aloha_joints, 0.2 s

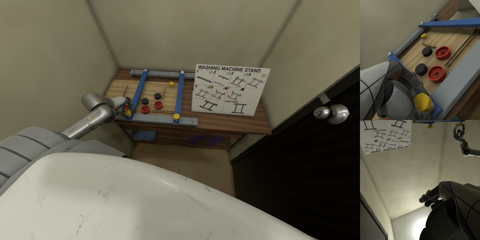R joints -58 13 -19 94 -10 101 -120, 79 -290 192, 44 -35 82, 51 85 9, 104, tips 9 -10 133, 25 112 135, 7 113 135, -11 113 131. L joints -24 52 -1 124 31 -54 26, 409 493 84, 0 0 -100, -100 -2 0, 32, tips 15 -26 134, 27 -74 136, 6 -74 135, -11 -45 63. Torso joints 855. Base. Camera 113 28 719, 49 20 -85, 38 -93 0
[-0.421, 0.906, -0.019, 2.166, 0.547, -0.951, 0.458, 0.31, 0.015, -0.026, 0.134, 0.027, -0.074, 0.136, 0.006, -0.074, 0.135, -0.011, -0.045, 0.063, -1.020, 0.220, -0.323, 1.635, -0.178, 1.757, -2.098, 1.00, 0.009, -0.010, 0.133, 0.025, 0.112, 0.135, 0.007, 0.113, 0.135, -0.011, 0.113, 0.131, 0.855, 0.000, 0.000, 0.000]

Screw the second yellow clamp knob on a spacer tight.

[-0.371, 0.740, -0.014, 2.192, 0.294, -1.171, 0.700, 0.31, 0.015, -0.025, 0.134, 0.027, -0.076, 0.135, 0.006, -0.076, 0.135, -0.011, -0.045, 0.064, -1.020, 0.220, -0.323, 1.635, -0.177, 1.757, -2.097, 1.00, 0.009, -0.010, 0.133, 0.025, 0.112, 0.135, 0.007, 0.113, 0.135, -0.011, 0.113, 0.131, 0.854, 0.000, 0.000, 0.000]
